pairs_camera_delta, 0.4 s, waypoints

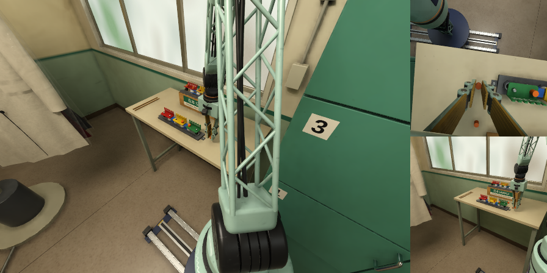R 34 -9 897, 0 73 69, -79 -42 45, 18. Base. Camera 665, 0 -74 -68

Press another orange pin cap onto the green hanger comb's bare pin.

position x=-67 y=-46 z=+0 rotation rx=-0.5 ry=+0.0 rz=-0.1 grip=-9 | base forward=+0 left=+0 turn_left=+0.0
